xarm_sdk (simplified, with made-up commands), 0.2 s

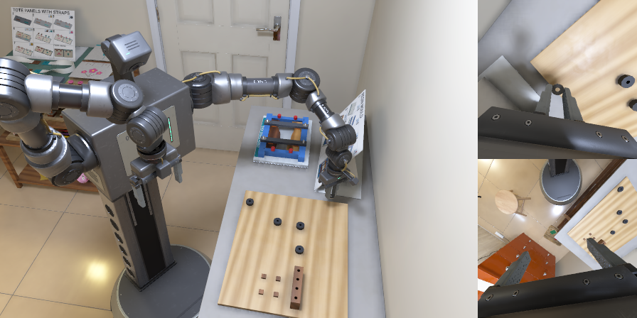R 364 -130 495, 0 0 -100, 0 100 0, 110. L 511 519 84, 1 0 -100, -30 -95 0, 21. Base. Camera 1041 -512 1282, -52 52 -67, 71 70 -1
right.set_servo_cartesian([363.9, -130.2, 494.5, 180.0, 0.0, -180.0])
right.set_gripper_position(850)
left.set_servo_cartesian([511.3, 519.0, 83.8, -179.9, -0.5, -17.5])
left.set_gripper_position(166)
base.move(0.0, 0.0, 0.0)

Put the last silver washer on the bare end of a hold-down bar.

right.set_servo_cartesian([364.1, -130.2, 494.5, 180.0, 0.0, -180.0])
left.set_servo_cartesian([511.5, 519.1, 106.6, -180.0, -0.1, -17.5])
left.set_gripper_position(89)
